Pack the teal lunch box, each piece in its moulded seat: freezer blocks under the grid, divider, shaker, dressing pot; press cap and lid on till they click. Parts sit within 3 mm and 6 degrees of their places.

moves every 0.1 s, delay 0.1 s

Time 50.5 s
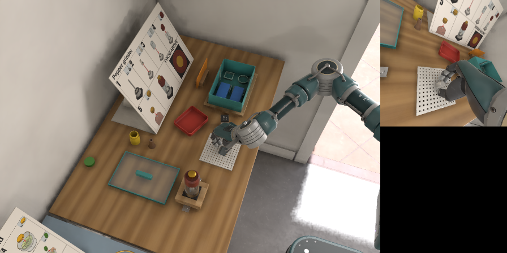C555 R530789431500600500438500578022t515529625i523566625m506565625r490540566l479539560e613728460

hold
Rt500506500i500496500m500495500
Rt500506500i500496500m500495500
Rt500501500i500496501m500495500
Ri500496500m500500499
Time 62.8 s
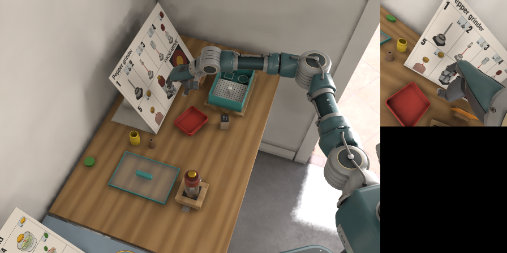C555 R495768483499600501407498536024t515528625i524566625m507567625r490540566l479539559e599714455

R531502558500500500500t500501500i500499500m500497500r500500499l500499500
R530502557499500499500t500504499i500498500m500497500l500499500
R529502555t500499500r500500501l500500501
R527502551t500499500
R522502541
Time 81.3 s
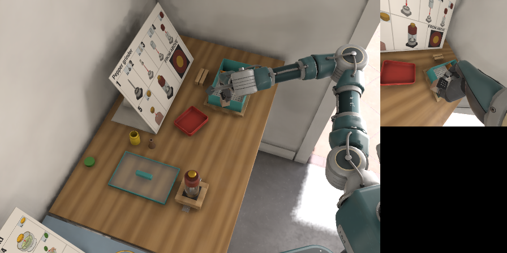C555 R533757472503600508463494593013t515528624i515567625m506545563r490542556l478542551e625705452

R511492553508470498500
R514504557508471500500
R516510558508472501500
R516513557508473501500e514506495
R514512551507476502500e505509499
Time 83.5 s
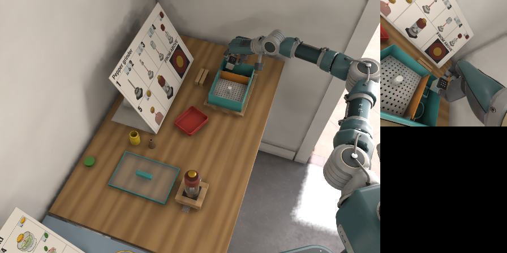C555 R544772519487595527408478533013t514528624i516567625m506545563r490542556l478542551e636717449

R500524498
R499518498
R500511498
R500506498
R500504499
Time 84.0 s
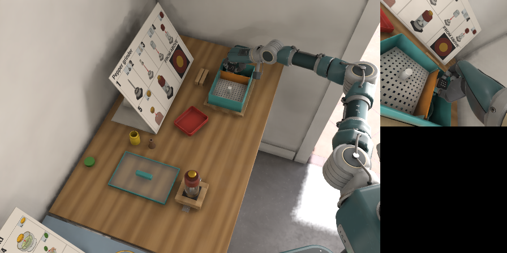C555 R544781519487595527408478533013t514528624i516567625m506545563r490542556l478542551e635720449

R500503498
R501502495
R502500493
R502500498494500499500
R501501504488499498500
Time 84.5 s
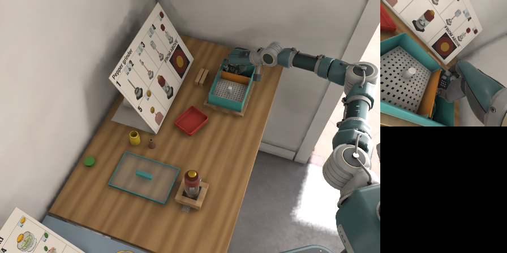C555 R545782518488596525408479534013t514528624i516567625m506545563r490542556l478542551e635721449

R499502507484498498500t503520493
R498501507484497498500
R499500505490498499500
R499500503
R499500500
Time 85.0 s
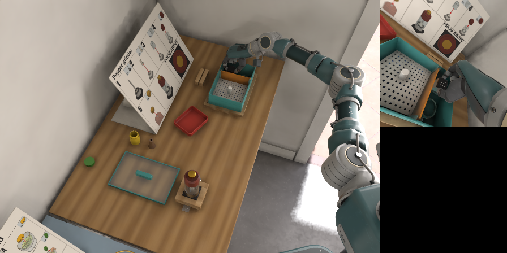C555 R544783521489599505407488534013t515528624i516567625m506545563r490542556l478542551e627726452

hold
hold
hold
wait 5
R499499498t502510497i501489497
Rt499500500i500499500
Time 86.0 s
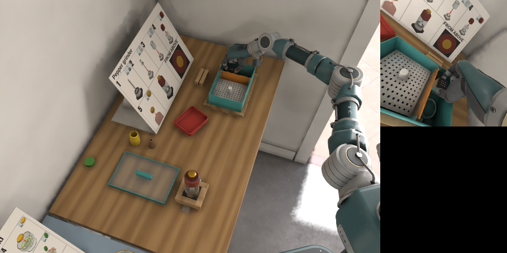C555 R544784521489599505407488534013t515528624i516567625m506545563r490542556l478542551e626726452

Rt500499500i500501500
Rt500499500i500502500
Rt500499500i500502500
hold
hold
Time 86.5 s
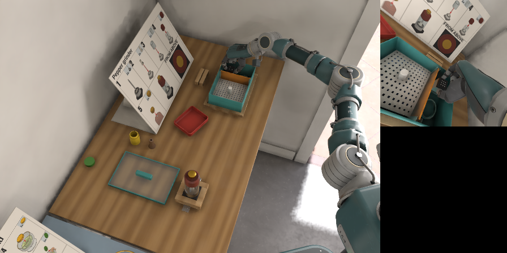C555 R544783521489599505407488534017t515526624i516570625m506545563r490542556l478542551e626726452

R499488498
R499475498
R499466496
R497464491499502500500t500495500i500503500m500499505r500500503l500499504
R488469475499506499500t500491500i499506500m500498507r500499504l500499503
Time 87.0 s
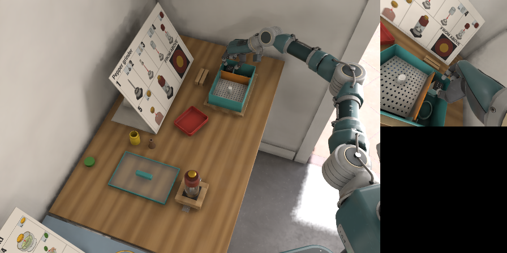C555 R543774520489599505407488534018t515525624i516571625m506545563r490542556l478542551e628721452

R480476459499509499500i499506500m500498507r500498507l501498506
R474484447500511498500m500500506r500499504l500499503
R471489443499513499500r500501503l500500503
R468492441498514499500m500501503r500500502l500500502
R466494443498514499500r500500502e481481503
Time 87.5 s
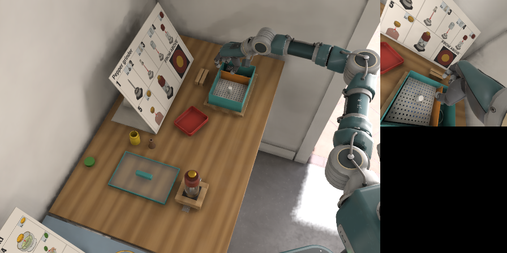C555 R532764498493600506414491551029t515517624i515577625m506543573r490541563l478540557e631702450

R463495445498514499500e473496507
R459496448498514499500r500500501l501500501e465506510
R457497451499514499500r500499501
R454498453499514499500
R452499455498513499500r500499501
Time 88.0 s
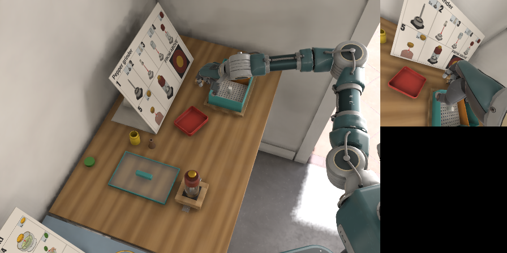C555 R512762472496600505429493570029t515516624i515577625m506544574r490541565l479539559e612704454

R451500456498513499500
R452500457499513499500
R452500457499514499500
R451501459498514499500
R449504462498514499500
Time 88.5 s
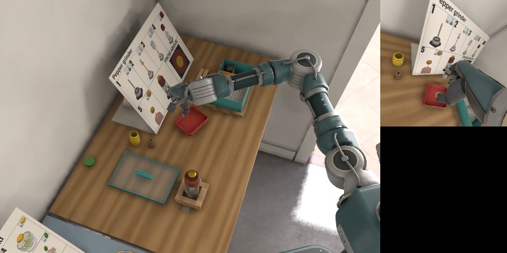C555 R487762450498600503448497585029t515516624i515577625m506544574r490540566l479539559e578716451

R447509469499515499500
R445514477499515499500
R446520488499514500500e441517457
R450523497499513500500e448511455
R462520504499511501500
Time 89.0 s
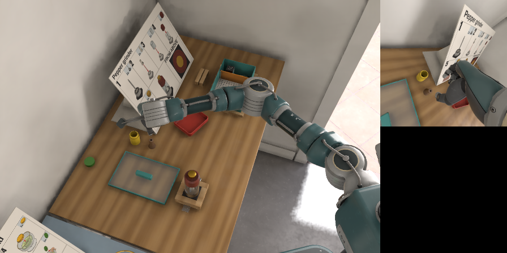C555 R459769438501600500471500596029t515516624i515577625m506544574r490540566l479539559e546726431

R475515506500507501500
R489508505501503501500
R497502502
hold
hold
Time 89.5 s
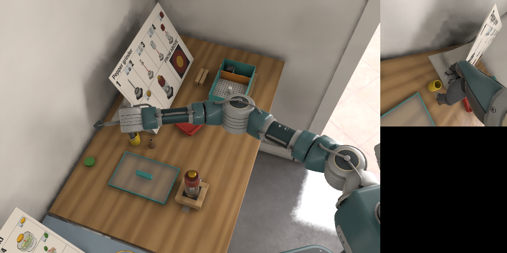C555 R449774440501600500480501598029t515516624i515577625m506544574r490540566l479540559e539728423

hold
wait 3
R502499500
R503499501
hold
R503498500
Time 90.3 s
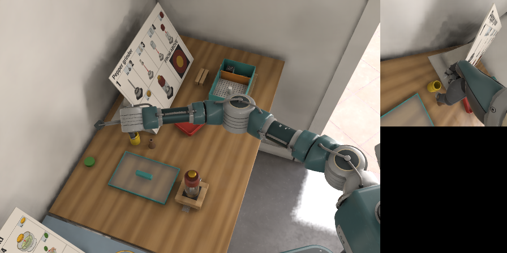C555 R450774441500600500480500598029t515516624i515577625m506544574r490540566l479540559e539728424

hold
R502499499
Rt500501500i500499500
R501505500t500502500i500498500
R501511501t501507500i501494500m500500498r500501498l500500499
R502516502500501501500t500502500i500498500m499500500r500501500l500499500
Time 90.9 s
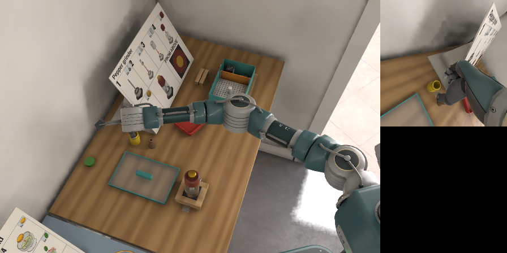C555 R450775441500600500480500598027t515518624i515576625m506544574r490540566l479539559e539729424

R502517502t500503500i500497500m499500500
R502515501t499499500i499502500m500500501r500500501
R501512499t500499500
R501507499
hold
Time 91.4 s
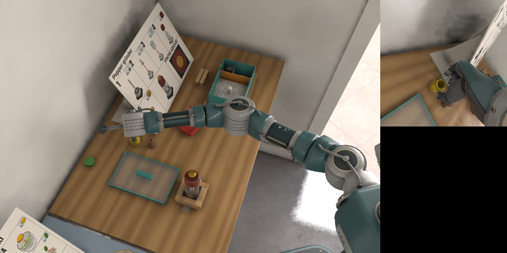C555 R450783442500600500480500598024t515520624i515574625m506544574r490541566l478539559e540731423

hold
Rt500501500i500499500
Rt500504500i500496500
hold
Rt500504500i500496500
Rt500503500i500496500
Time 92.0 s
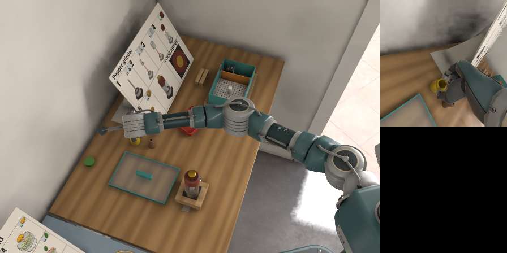C555 R450784442499600500480500598019t515524624i515571625m506544574r490541566l478539559e540732423

Rt500503500i500496500
Rt500503500i500495500
R502499499t500499500i500499500
Rt500503499i501496499
R502499499t500508498i501492498m500500497r500500497l501501498
Rt501510498i501491498
Rm500500497r500500497l501501497
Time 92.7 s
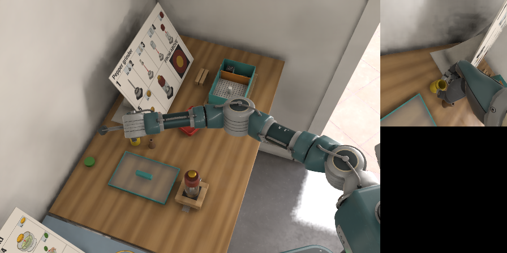C555 R450784442499600500480500598015t515526624i515567625m506544572r490541564l479539558e540732423

Ri501491498m500500497r500500497
Rm500500497l500500498
Rm500500497r500500497l500500498
R501498499m500500497l500500498
R502488499m500500497r500501497l500501498
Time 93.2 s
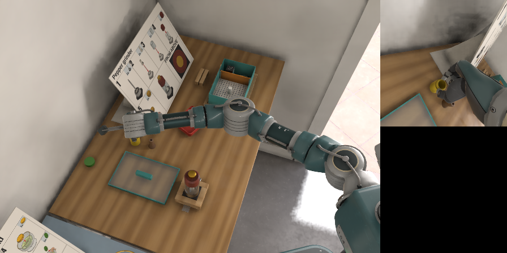C555 R450784442499600500480500598015t515526624i515567625m506544567r490540560l479540554e540731423

R504475498
R514462496499498499500m500500497r500501497l500501498
R526456494499496499500e519483524
R541458499498494498500
R552465506498493498500t500509498m500501499r500501499l500501499
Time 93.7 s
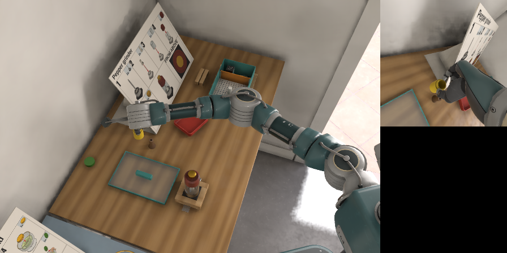C555 R459767440501600499476501597015t516526624i515567625m506544563r490541557l478541552e548725433

R556478519497493497500
R557490530497493497500
R556497537497493496500
R555499539498493497500
R554498539498493497500
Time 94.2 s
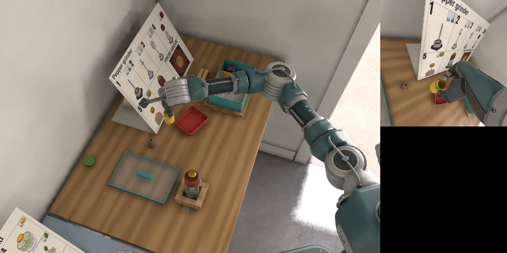C555 R488761455506600495464507593015t515526624i515567625m506545563r490542556l478542551e576717450

R555498539498493497500
R555498539498493497500e556478509
R554499540498493497500e554481504
R552499542498493497500e548486501
R551499543498493497500
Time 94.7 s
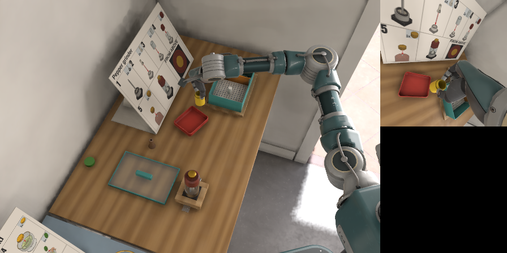C555 R515761476512599493453512588015t515526624i515567625m506545563r490542556l478542551e605706455

R550499544498494497500
R549500546499494497500
R547500547499493497500
R545500548499493497500
R543500548499493497500
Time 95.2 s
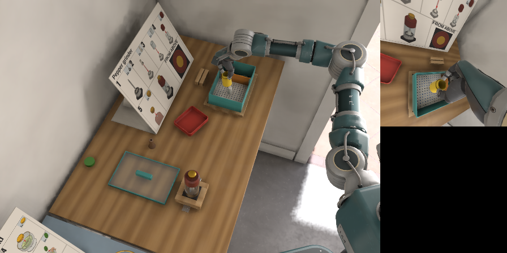C555 R540761500519598491444518581015t515526624i515567625m506545563r490542556l478542551e622702452

R540500547499493497500
R532499539500494498500
R523499528500496498500
R513499514
R505500504
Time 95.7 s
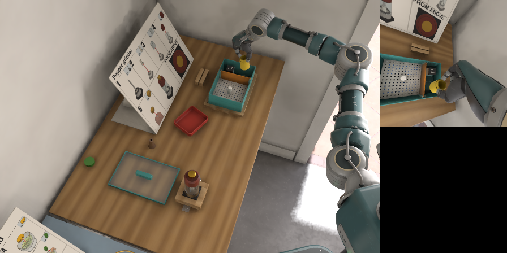C555 R555762518523597491438522576015t515526624i515567625m506545563r490542556l478542551e624703452

hold
R500499498501500500500
hold
hold
hold
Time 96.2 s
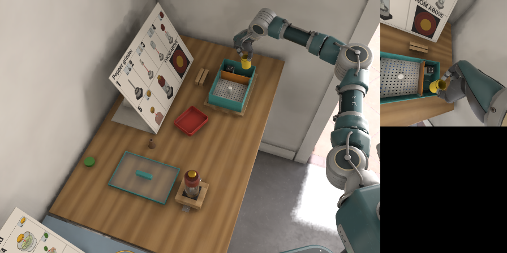C555 R555762518523597492438521576015t515526624i515567625m506545563r490542556l478542551e624703452

hold
R499500499t502509498r499501500
R498500498
R497500498
hold
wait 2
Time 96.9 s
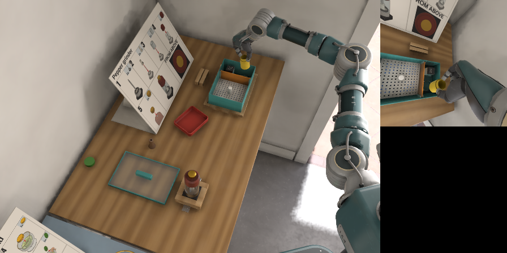C555 R554762518523597492438521576015t516526624i515567625m506545563r490543556l478542551e624703452

R500505498501500499500
R500512498502501499500
R500519498
R500523498
R500526499t499509498e495513503
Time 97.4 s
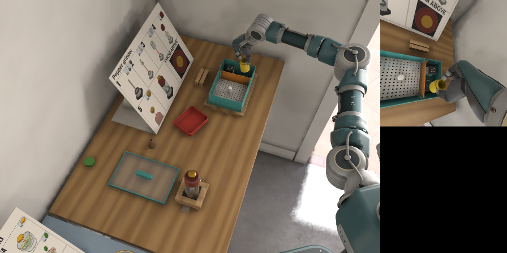C555 R554769518524597493439520577015t516526624i515567625m506545563r490543556l478542551e623704452

R499526499e494513503
R500522499e494507502
R500516498e494505502
R500510498
R500506499
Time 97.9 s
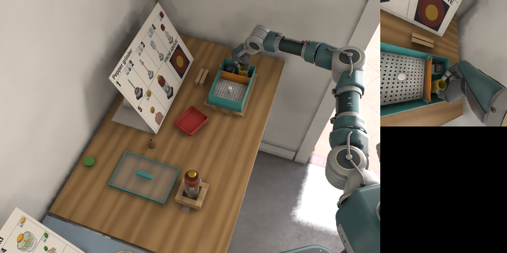C555 R554780518524597493439520577015t515526624i515567625m506545563r490543556l478542551e622708453

R500504499
R499503499
R497502499
R496502500
R499502499502500504500
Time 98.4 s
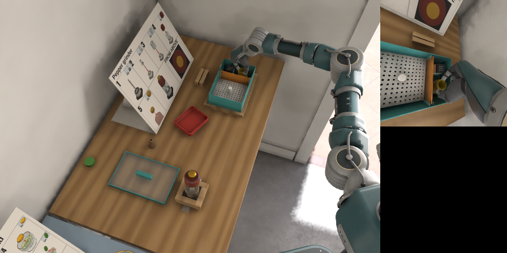C555 R554781518524597493439520577015t515526624i515567625m506545563r490543556l478542551e621708453

R504502498504500508500
R508502497504500510500
R508502497503500508500
R504502497
R501501498500500502500
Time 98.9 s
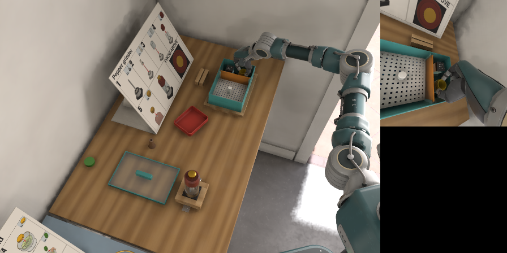C555 R556783518512599498437509577015t515526624i515567625m506545563r490543556l478542551e629709451

R499500498
R500499499500500500500
hold
hold
hold
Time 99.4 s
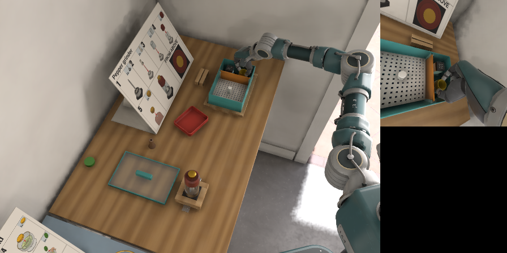C555 R556783517511599498437509577015t515526624i515567625m506545563r490543556l478542551e630709451

Rt501504499i501496499
Rt499500500i500499500
Rt500499500i500501500
R500499499t500499500i500501500
hold
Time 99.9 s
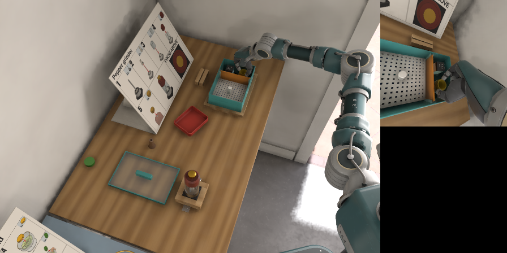C555 R556783518511599498437509577018t515524624i515569625m506545563r490543556l478542551e629709451

Rt500499500i500501500
Rt500498500i500502500
hold
Ri500502500m500500501
hold
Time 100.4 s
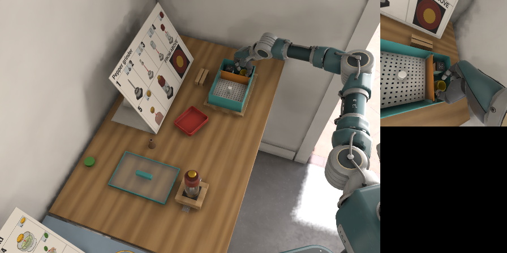C555 R556783518511599498437509577021t515522624i515571625m506545563r490543556l478542551e629709451

Rt500499500i500501500m500499505r500498503l501498502
Ri500501500m500500506r500499503l500499503
Rm500500506r500498507l501498505
Rt500499500m500500506l500499503
Rm500499505r500500504l501498503
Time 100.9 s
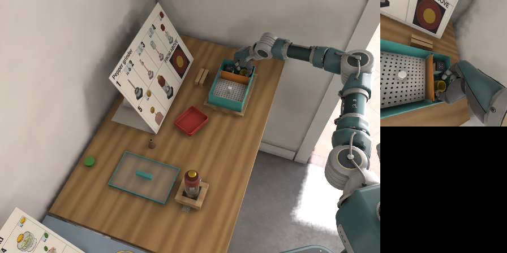C555 R556783518511599498437509577022t515522624i515573625m506544571r490541563l478540556e629709451

R500493498r500500502l501499503
R500483498r500500502
R499472496
R498466493r500500501l500500501
R494469481
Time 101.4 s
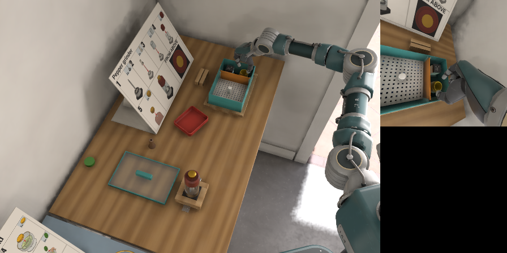C555 R555773517511599498437509577022t515521624i515573625m506543574r490541565l479539559e631706450

R487478463
R482488450
R480494446e503494498
R482497453e501496499
R486499464e497499501
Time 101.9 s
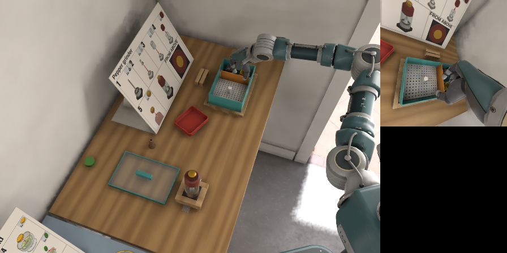C555 R547766495511599499437508577022t515521624i515573625m506543574r490541566l479538559e635700448

R492500478e497499501
hold
hold
R500500499
hold
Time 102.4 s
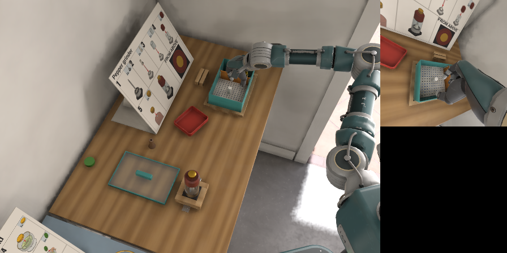C555 R545767489511599498437509577022t515521624i515573625m506543574r490541566l479538559e635700448

B501498500
B505491500
B510482500
R498501500 B515472500
B520465500
